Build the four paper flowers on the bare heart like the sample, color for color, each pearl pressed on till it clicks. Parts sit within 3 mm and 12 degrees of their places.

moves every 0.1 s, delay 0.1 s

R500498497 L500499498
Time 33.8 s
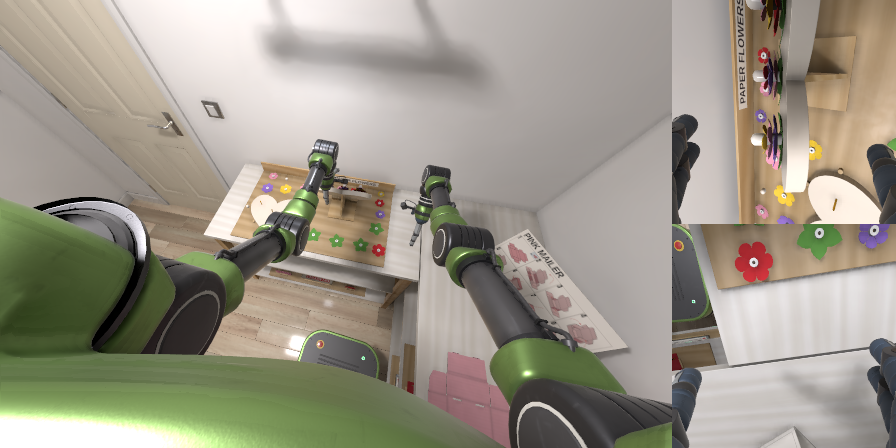C559 R582702365500600500527500596126t500425646i512574647m488574647e572616301 L496693412513588546476548415126t500575645i512426647m488426647e469631317

hold
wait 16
R499499497501501500500t500501500i500499500m500499500 L500498499500499500500t500499500i500501500m500501500
R501500499503504500500t500509500i500491500m500491500 L501496498499496499500t500491500i500509500m500509500
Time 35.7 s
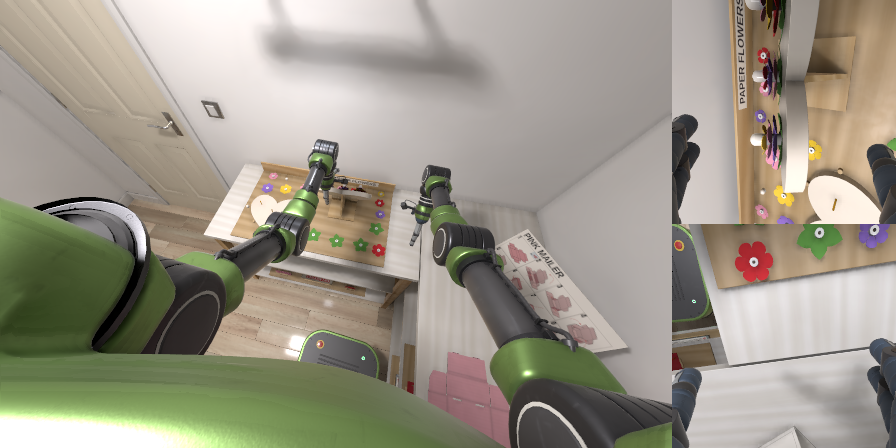C559 R582702365500600500527500596126t500425646i512574647m488574647e572616301 L496693412513588546476548415126t500575645i512426647m488426647e469631317

R503502501505508499500t500512500i500488500m500488500 L503494496497491497500t500488500i500512500m500512500
R506501504506513499500t500511499i500489499m500489499 L506491495496486495500t500489500i500511500m500511500
R507501506507517499500t500510499i500490499m500490499 L507489494495482494500t500489500i500511500m500511500
R509498508508520500500t500511500i500489500m500489500 L508488494495480494500t500489500i500511500m500511500
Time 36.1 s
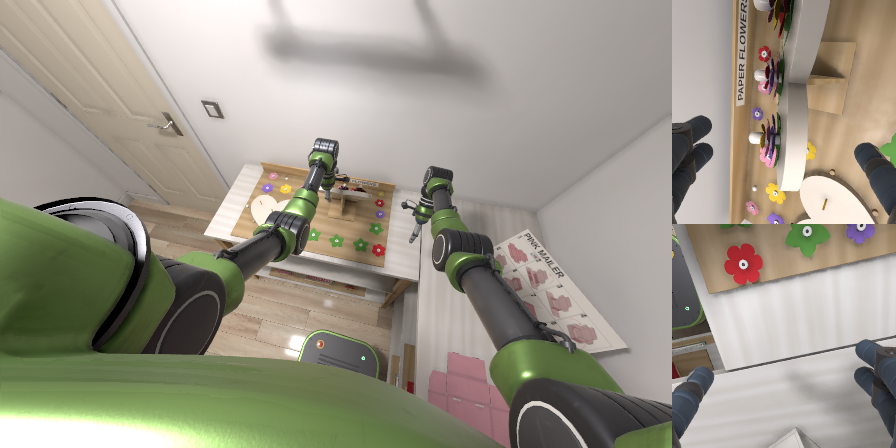C559 R583703366501600505538495593106t500438646i512560647m488560647e573620298 L497692411511589544488545412107t500562646i512439647m488439647e470630318

R510496508507521501500t500512500i500488500m500488500 L508488493494479493500t500489500i500511500m500511500
R511492508506521502500t500512500i500488499m500488499 L508487493495479493500t500489500i500511500m500511500
R511489509505521503500t500512495i500488494m500488494 L508486492496479493500t500489497i500511496m500511496
R511487508505521504500t500505499i500497500m500497500 L507485492496479494500t500491494i500508495m500508495
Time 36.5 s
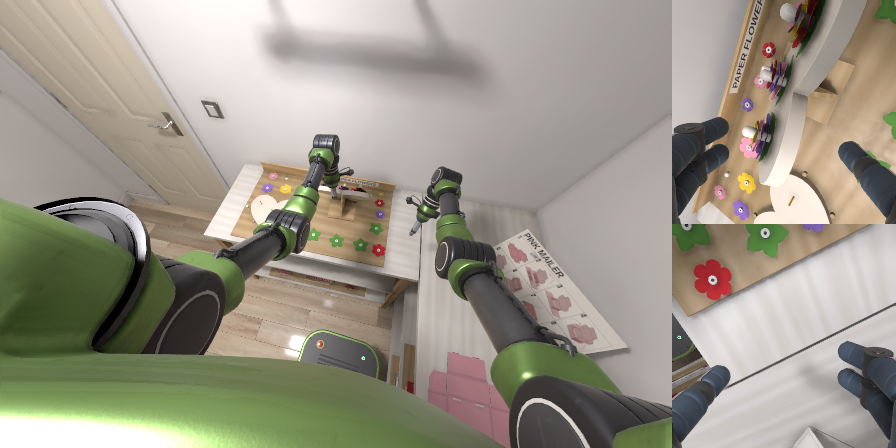C559 R586702370502599512557489581081t500450645i512548646m488548646e575623295 L500688409508591541512540409083t500550646i512451647m488451647e470630319

R511485507505521504500t500514498i500490499m500490499 L507484491496479494500t500491499i500507500m500507500
R512483506504521504500t500504499i500497500m500497500 L507482491496478495500t500498497i500503496m500503496
R511482506503521505500t500510498i500491498m500491498 L506481490497478495500t500495499i500504499m500504499
R511481505503521505500t500514496i500488497m500488497 L506479489498478495500t500488497i500509498m500509498
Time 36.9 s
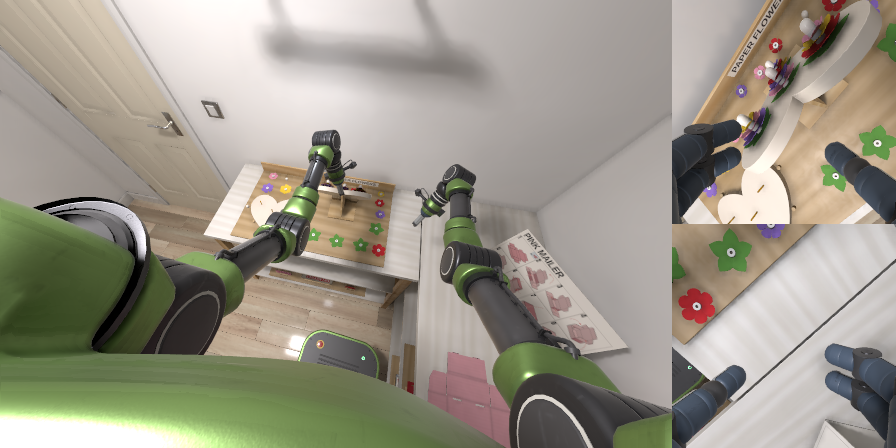C559 R591697373502599517577488563058t500463643i512538644m488538644e578625293 L502683407503592538538534414062t500540643i512461644m488461644e470631317

R512480503503521506500t500497500i500502500m500502500 L505479488498478495500t500499500i500500499m500500499
R512478501503521506500t500500498i500500499m500500499 L505477488498478495500t500496499i500503499m500503499
R512476500503521506500t500491500i500507500m500507500 L505476488499478495500t500505500i500496500m500496500
R511475498502521506500t500501499i500500499m500500499 L505475487500478495500t500499499i500501500m500501500
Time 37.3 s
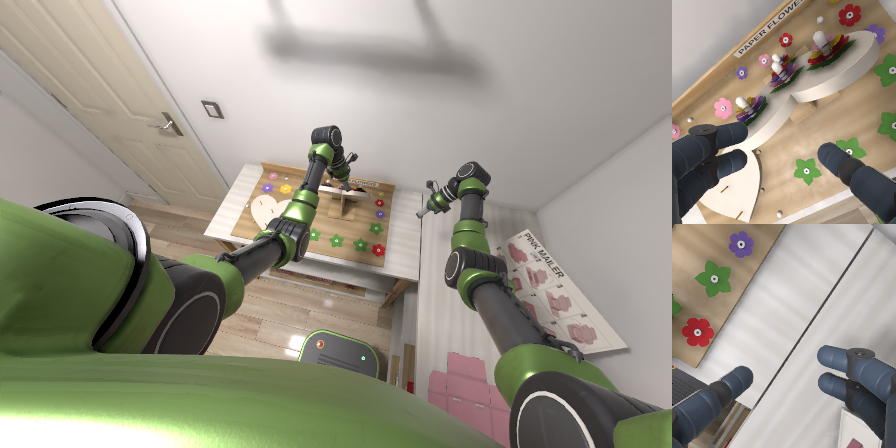C559 R595691375500598520591492541051t500467641i512534643m488534643e581627290 L504675403499593536562529427053t500535641i512465641m488465641e469634314

R512474496502521506500t500506497i500495498m500495498 L505474486500478496500t500496498i500503499m500503499
R513471494501521507500t500507498i500495499m500495499 L504473486500478496500t500496498i500503499m500503499
R514469491501521507500t500492500i500506500m500506500 L504472486501478496500t500506499i500496499m500496499
R514466488501521507500t500490500i500507499m500507499 L503472486502478496500
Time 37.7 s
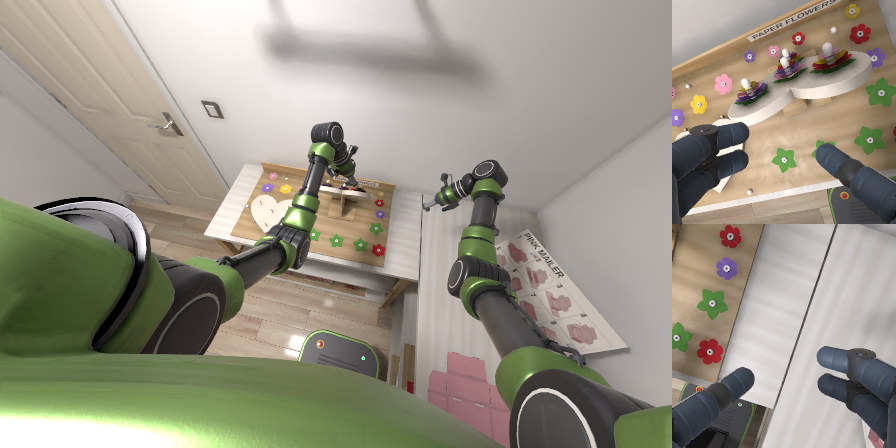C559 R600680374497597522599500512044t500470638i512532641m488532641e584631284 L506665398493594535582525449048t500532639i512467641m488467641e470637309

R515464485500520507500t500491500 L503472486503478497500
R515462482500520508500 L504472486504478497500t500503500
R517460480499520508500 L504472485505478497500
R517460478498521508500 L503472485506478496500
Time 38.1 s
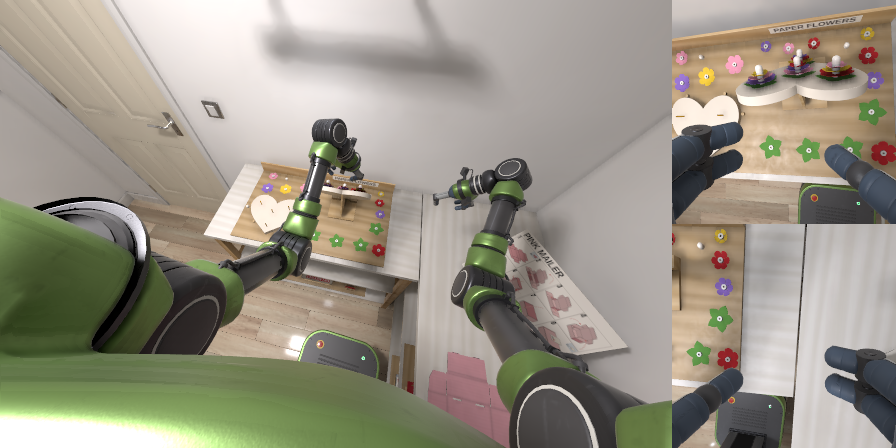C559 R605668370494597524599509487061t500460639i512538640m488538640e587634278 L508655394488593536594523474061t500540639i512462640m488462640e471639306

R518459478498521507500 L503472485506478497500
R519460478498521507500 L503472486507478497500
R519461478497520507500 L503473486507479497500
R519463479497520507500 L503476487507482497500
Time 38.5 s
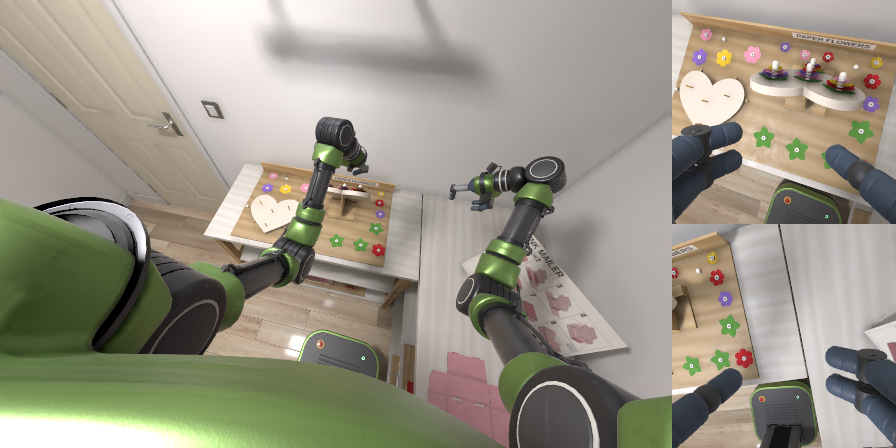C559 R612654362492597523591517462062t500460639i512539640m488539640e590636275 L509646389481590539598520502062t500540639i512461640m488461640e473641302

R519464480497520507500 L502480489506486497500
R516469483497518506500 L501488493504491499500
R513475487497514505500 L499494497
R508485492498508503500
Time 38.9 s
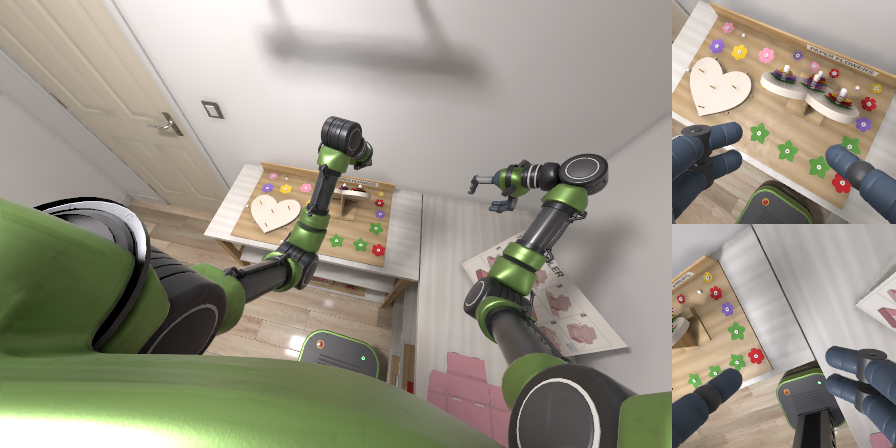C559 R618643356489597522579522443062t500460639i512539640m488539640e593635274 L510640386478588541597516519062t500540639i512461640m488461640e474642300

R503493496
R499498498500501500500
R498499499
hold
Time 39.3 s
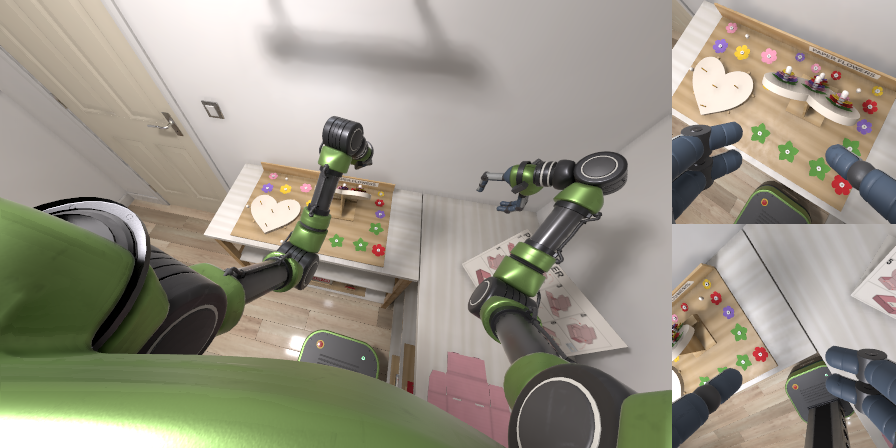C559 R620639354488597521574523437062t500460639i512539640m488539640e594634273 L510639386477588541597516520062t500540639i512461640m488461640e474642300

hold
R499499499
L498499498
R498498498
L498499498
hold
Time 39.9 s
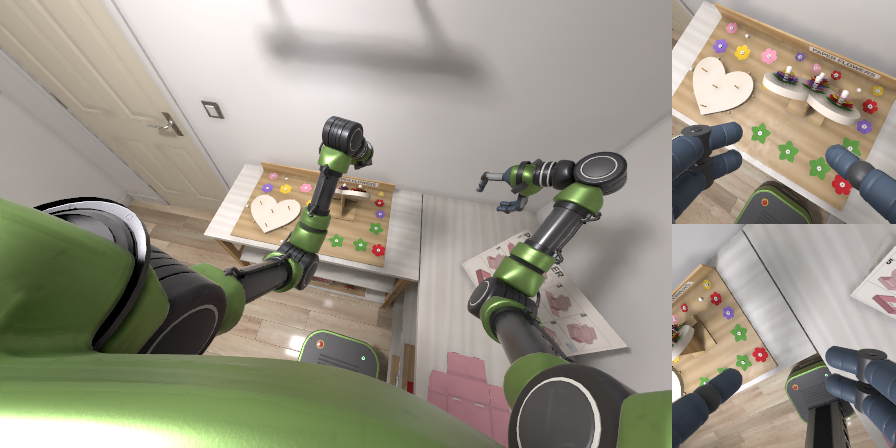C559 R620639354488597521574523437062t500460639i512539640m488539640e595634273 L510639386477588541597516520062t500540639i512461640m488461640e474642300

hold
hold
B502502500
B506508501
B512517502
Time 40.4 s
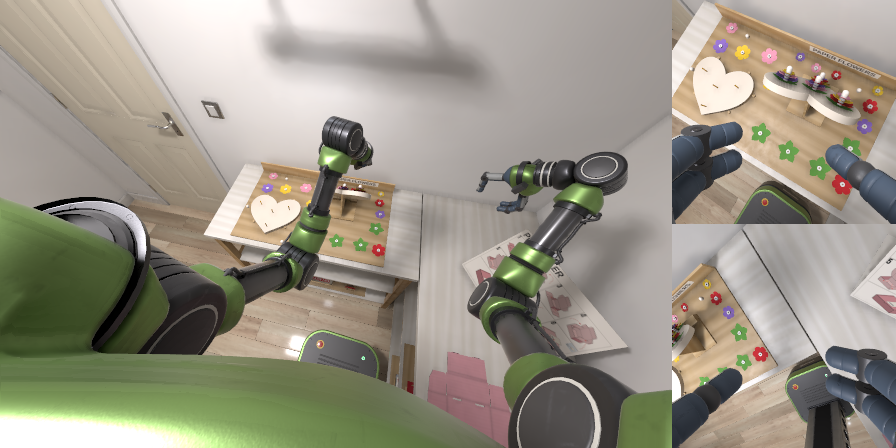C559 R620639354488597522574523437062t500460639i512539640m488539640e593635275 L509639386477588541597517520062t500540639i512461640m488461640e473642301

B519527503
B526535504
B531543505
B535548505
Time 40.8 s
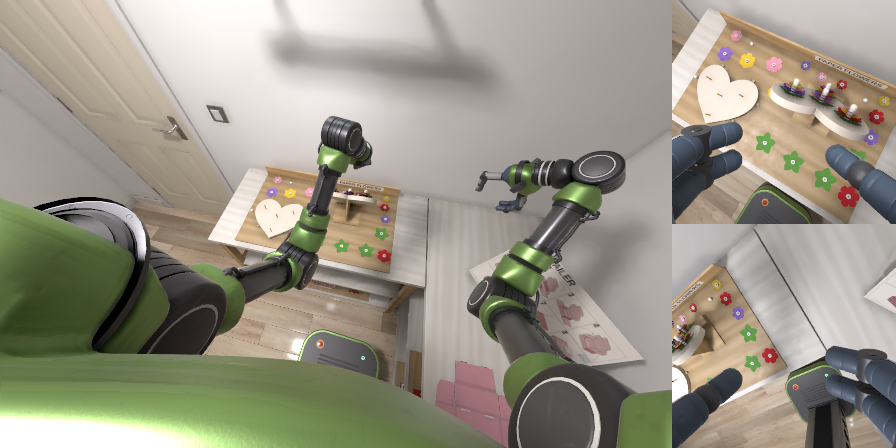C559 R619639356488597522574523437062t500460639i512539640m488539640e592635276 L508639387476588541597517520062t500540639i512461640m488461640e472642303

B538552505
B540554506
B540555506
B539554506
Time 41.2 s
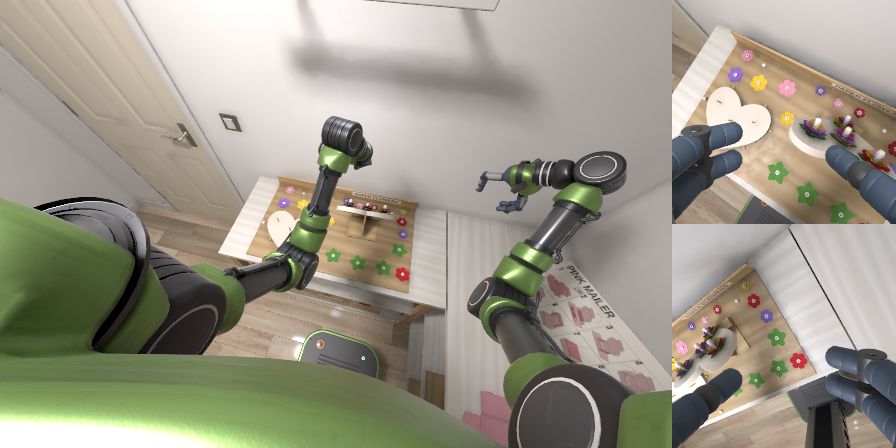C559 R620639354488597521574523437062t500460639i512539640m488539640e595634273 L509639386477588541597516520062t500540639i512461640m488461640e474642300

B537552506
B535548506
B531543505
B526536504
